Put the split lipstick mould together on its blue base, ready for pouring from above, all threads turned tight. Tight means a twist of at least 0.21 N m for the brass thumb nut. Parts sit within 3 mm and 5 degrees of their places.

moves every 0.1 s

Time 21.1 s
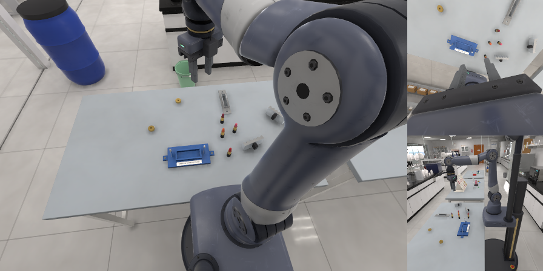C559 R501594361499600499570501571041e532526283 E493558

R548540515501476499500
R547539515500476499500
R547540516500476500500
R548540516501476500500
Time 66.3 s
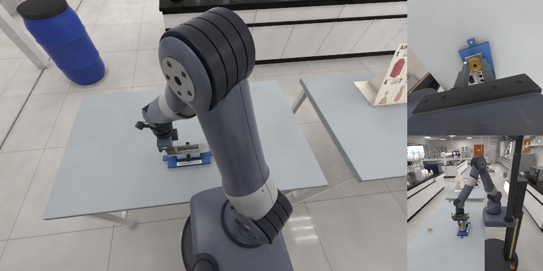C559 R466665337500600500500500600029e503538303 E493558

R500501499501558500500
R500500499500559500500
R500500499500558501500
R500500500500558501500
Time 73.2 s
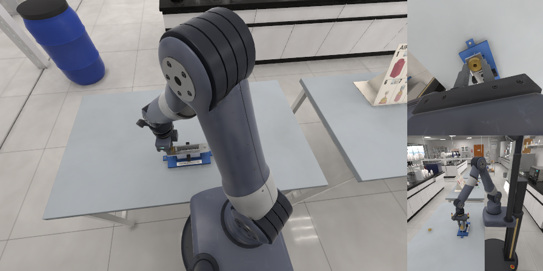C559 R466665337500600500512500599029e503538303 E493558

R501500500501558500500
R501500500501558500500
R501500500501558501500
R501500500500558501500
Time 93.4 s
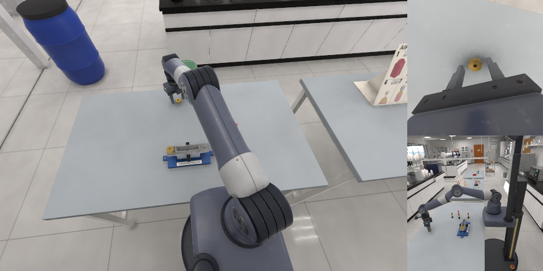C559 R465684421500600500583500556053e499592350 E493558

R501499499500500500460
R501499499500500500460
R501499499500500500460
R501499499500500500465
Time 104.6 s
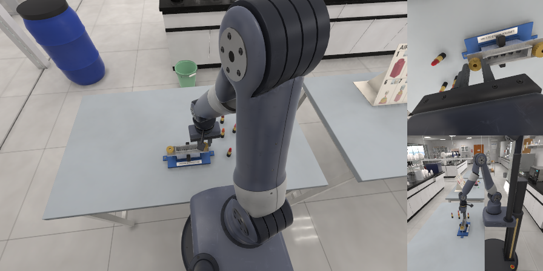C559 R502665341500600500401500486029e521533303 E493558

R500500499500547500500
R500500499500557500506
R500500499500559500500
R501500499500558501500
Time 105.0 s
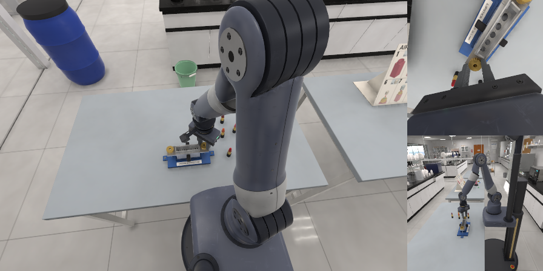C559 R502665341500600500424500565029e521533304 E493558

R501500500500559500500
R501500500500558500500
R501500499500557500500
R501500499500559500500
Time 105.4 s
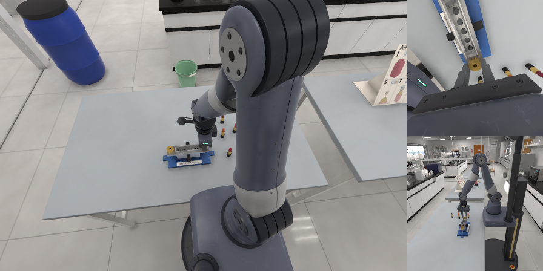C559 R502665341500600500503500600029e521533304 E493558

R501500499500558500500
R501500499500558500500
R501500499500559500500
R501500499500558500500
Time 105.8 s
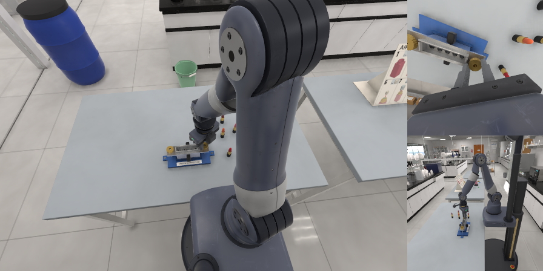C559 R502665341500600500579500561028e521533304 E493558

R501500499500559500500
R501500498500558500500
R501500498500559500500
R501500498500559500500
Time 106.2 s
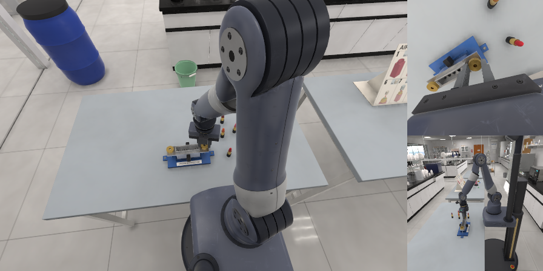C559 R502665341500600500597500477029e521533304 E493558

R500500498500558500500
R500500498500558500500
R500500499500558500500
R500500499500559500500
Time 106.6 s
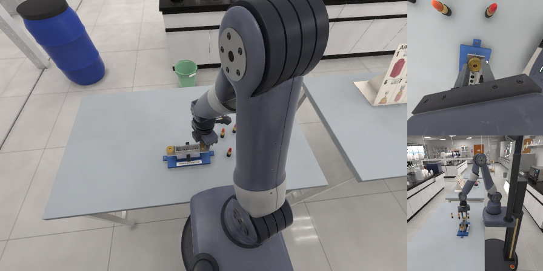C559 R502665341500600500544500410028e521533304 E493558

R500500499500559500500
R500500499500557501500
R500500499500558501500
R500500499500559500500
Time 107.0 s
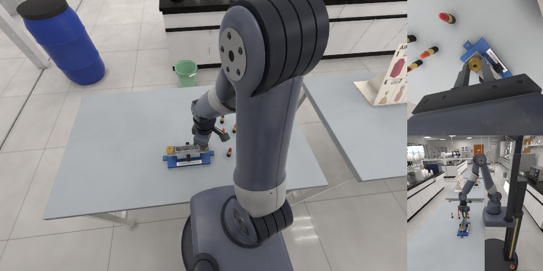C559 R502665341500600500458500409028e521533304 E493558

R500500499500554500500
R500500499500534500500
hold
R500500499500502500500
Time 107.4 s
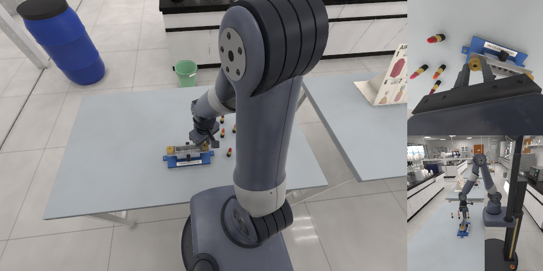C559 R502665341500600500425500434028e521533304 E493558

hold
hold
R500500499500499500510
R500500499500499500508
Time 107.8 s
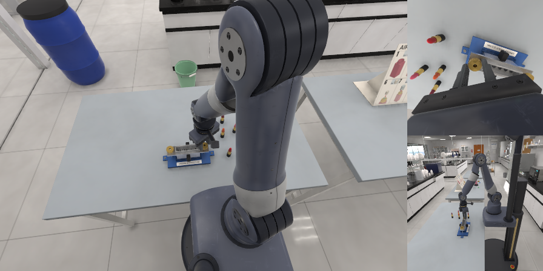C559 R502665341500600500425500434036e521533304 E493558

hold
hold
R501499500500496500500
R501499500500476500500
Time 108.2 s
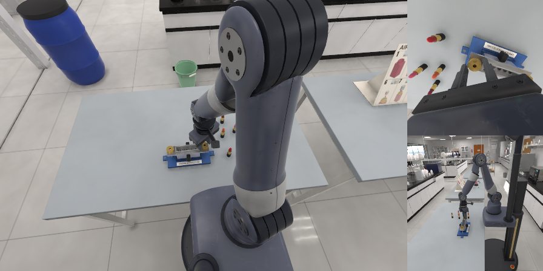C559 R502665341500600500430500428036e521533304 E493558

R501500500500453501500
R500500500500443501500
R501499500500443500500
R501499500500442500500
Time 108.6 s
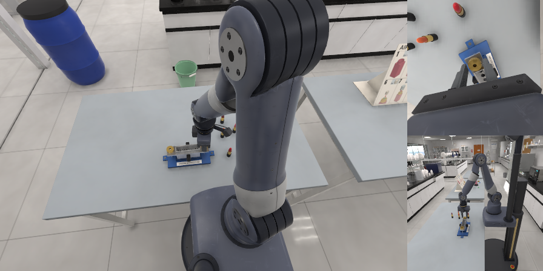C559 R502665341500600500507500400036e521533304 E493558

R500500500500442500500
R500500500500442500500
R501500499500441500500
R501499499500441500500
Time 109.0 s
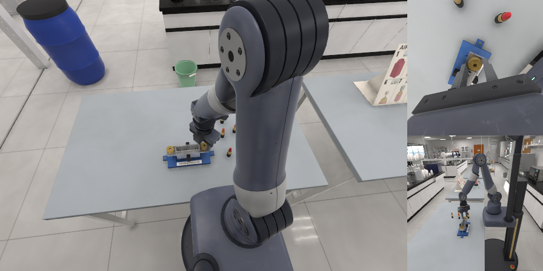C559 R502665341500600500582500442036e521533304 E493558

R501499500499443500500
R501500500499441500500
R501500500500441500500
R501500499500442500500
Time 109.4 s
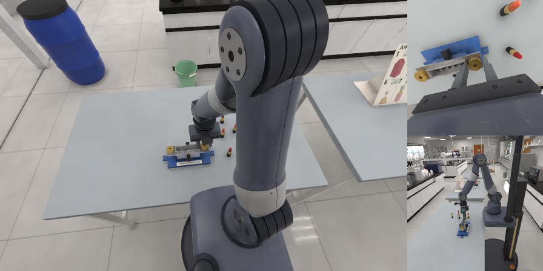C559 R502665341500600500596500527036e521533304 E493558

R500500499500442500500
R500500500500442500500
R501499500500441500500
R501499500499442500500
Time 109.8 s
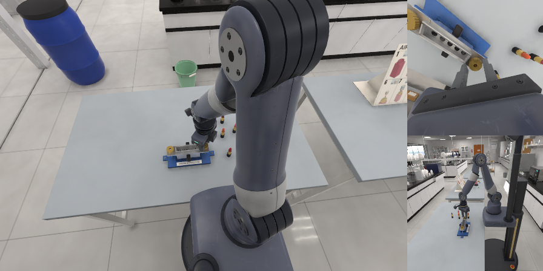C559 R502665341500600500539500592036e521533304 E493558

R501499499499443500500
R501500500500443500500
R501500500500441500500
R500500499500441500500
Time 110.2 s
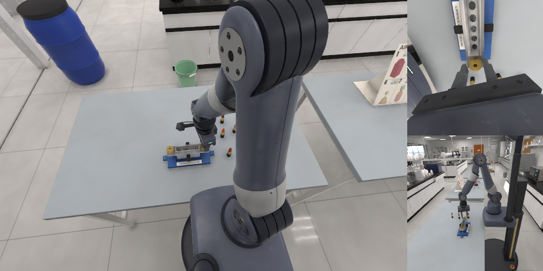C559 R502665341500600500454500589036e521533304 E493558

R500499499500442500500
R501499500500442500500
R501500500500442500500
R501500500500441500500
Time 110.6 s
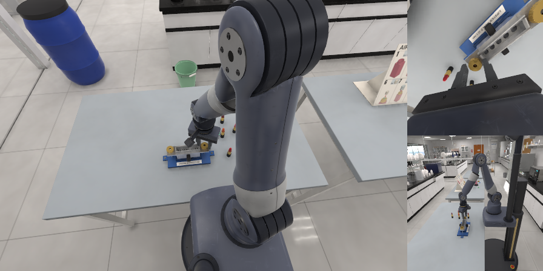C559 R502665341500600500402500521036e521533304 E493558

R501499500500446500496
R501499500500466500500
R501500499500489500496
hold
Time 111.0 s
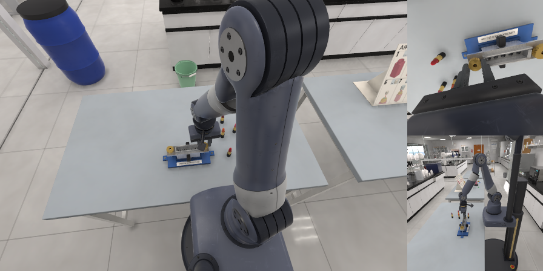C559 R502665341500600501402501479029e521533304 E493558

R500500499500500501496
hold
R500500500499504500496
R500500500499525500500
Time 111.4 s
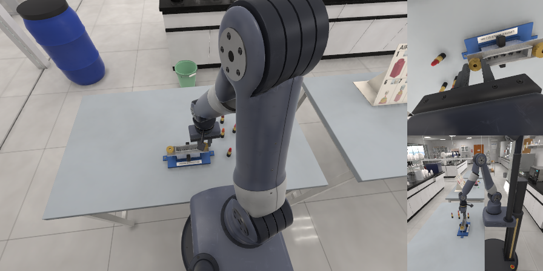C559 R502665341500600500401500486029e521533304 E493558

R500500500500547500500
R500500500501557500500
R501500500501557500500
R501500500500558500500
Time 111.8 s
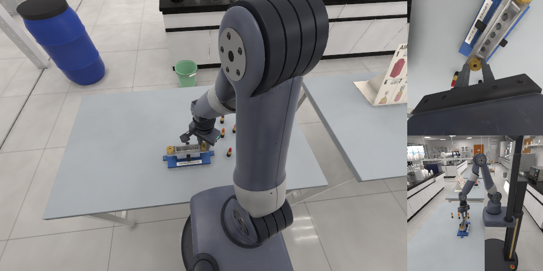C559 R502665341500600500424500565028e521533304 E493558

R501500499500559500500
R501500499501558500500
R501500499500557500500
R501500499500559500500
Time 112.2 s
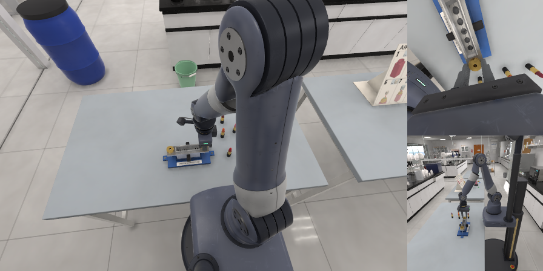C559 R502665341500600500502500600028e521533304 E493558

R501500499500558500500
R501500499500559500500
R501500499500559500500
R501500499500558500500
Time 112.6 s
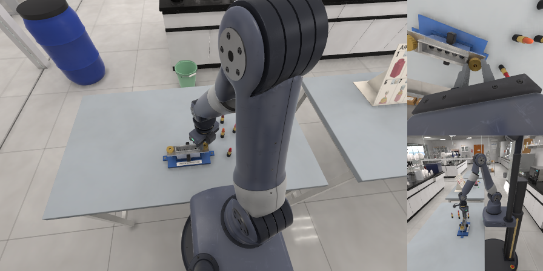C559 R502665341500600500579500561028e521533304 E493558

R501500499500558500500
R501500498500559500500
R501500498500557500500
R500500498500557500500
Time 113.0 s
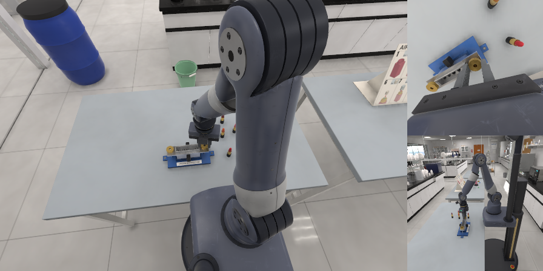C559 R502665341500600500597500478028e521533304 E493558

R500500498500558500500
R500500498500559500500
R500500498500558500500
R500500499500557500500
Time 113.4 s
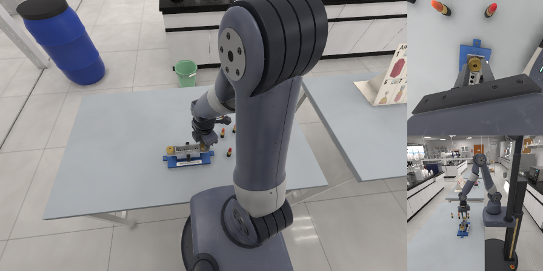C559 R502665341500600500545500410028e521533304 E493558

R500500499500559501500
R500500499500559501500
R500500499500558500500
R500500499500558500500
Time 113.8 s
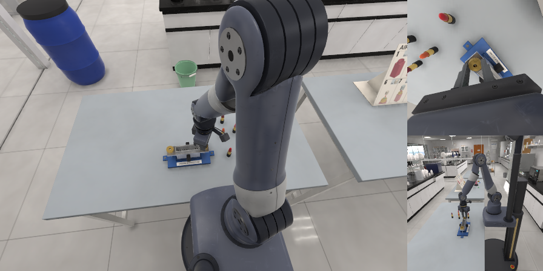C559 R502665341500600500458500409028e521533304 E493558

R500500499501553500500
R500500499501534500500
R500500499500512500500
hold
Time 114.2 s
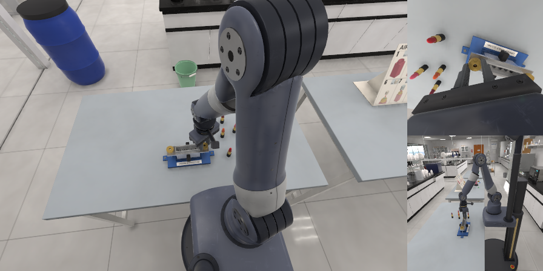C559 R502665341500600500425500434028e521533304 E493558

hold
R500500499500499500510
R500500499500499500508
hold
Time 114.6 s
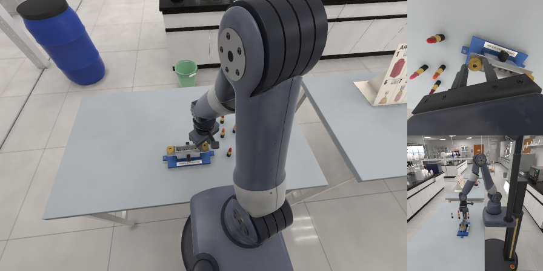C559 R502665341500600500425500433036e521533304 E493558

hold
R501499500500487500500
R501499500500464500500
R501499500500448500500
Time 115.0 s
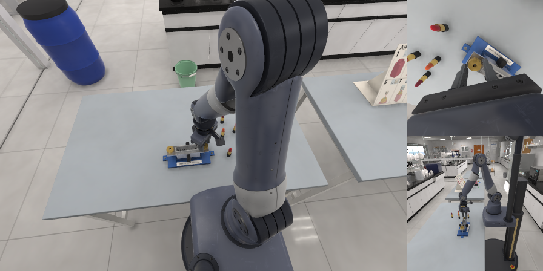C559 R502665341500600500454501411036e521533304 E493558

R501500500499443500500
R500500500499441500500
R500500500500442500500
R501499499500442501500
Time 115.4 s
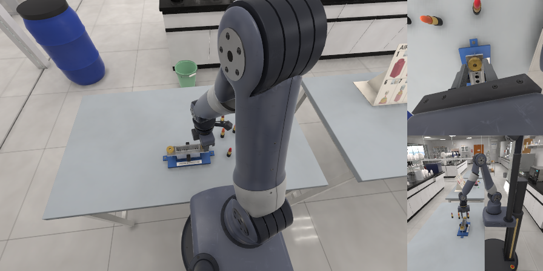C559 R502665341500600500539500408036e521533304 E493558

R501499499499443500500
R501500500500441500500
R500500500500442500500
R501499500500442500500
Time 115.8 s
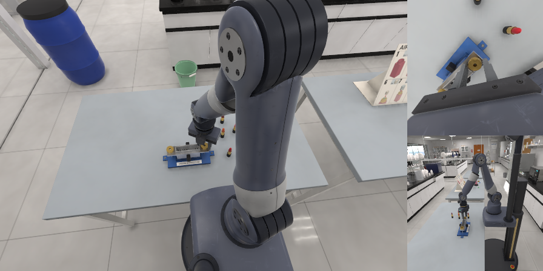C559 R502665341500600500596500473036e521533304 E493558

R501499500499442500500
R501500499499442500500
R500500500500443500500
R501500500500443500500
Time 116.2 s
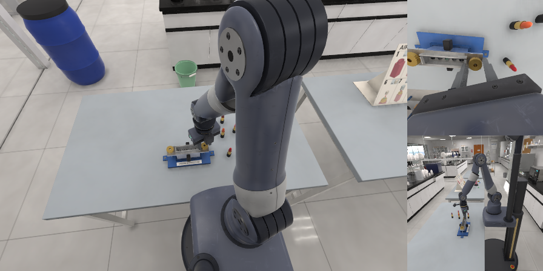C559 R502665341500600500582500557036e521533304 E493558

R501499500500442500500
R501499499500441500500
R500500499500442500500
R500500500499442500500
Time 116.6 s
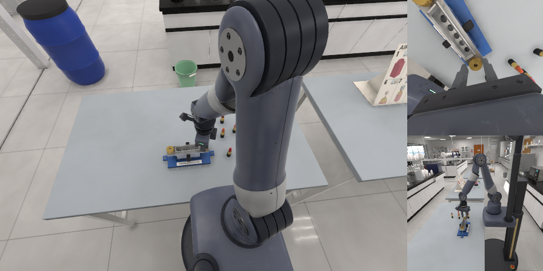C559 R502665341500600500508500600036e521533304 E493558

R501500500499442500500
R501499500500441500500
R501499499500442500500
R501500499500442500500
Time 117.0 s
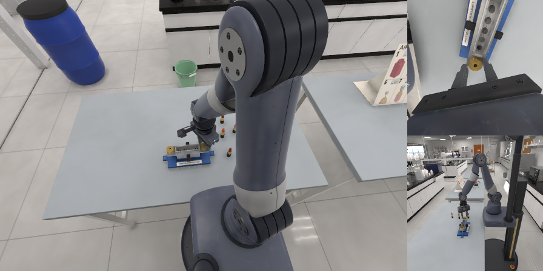C559 R502665341500600500428500569036e521533304 E493558

R501500500500442500500
R501500500500442500500
R500499500500442500500
R500499500500455500496
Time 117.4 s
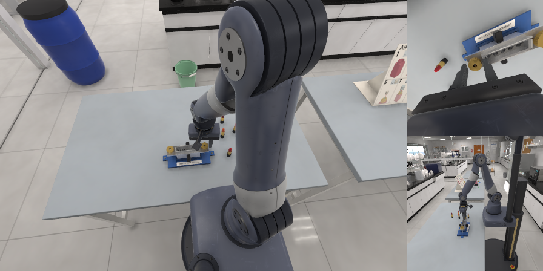C559 R502665341500600500400500490036e521533304 E493558

R501499500500479500500
R501500499500494500496
R501500499500500501496
R501500500500501501496
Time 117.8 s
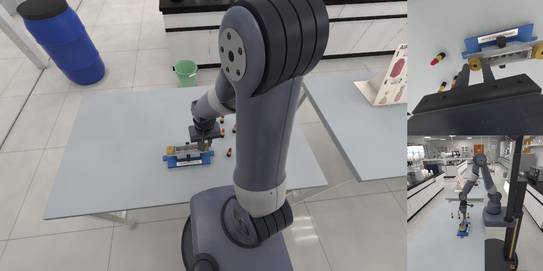C559 R502665341500600501402500480029e521533304 E493558

hold
R500500500500500500496
hold
R500500500500513500500
R500500500500537500500
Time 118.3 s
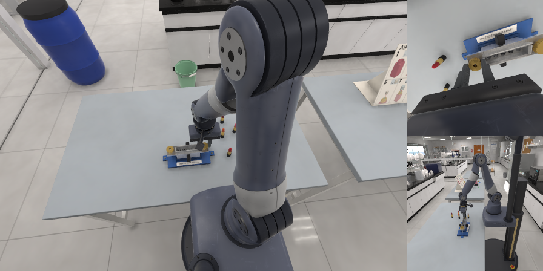C559 R502665341500600500400500495028e521533304 E493558

R500500500500553500500
R500500500500558500500
R501500500500558500500
R501500500500558500500
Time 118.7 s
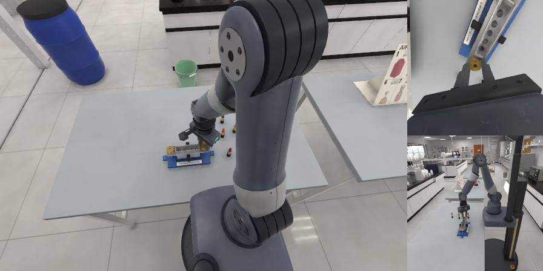C559 R502665341500600500432500573028e521533304 E493558

R501500500500558500500
R501500499500558500500
R501500499500558500500
R501500499500559500500
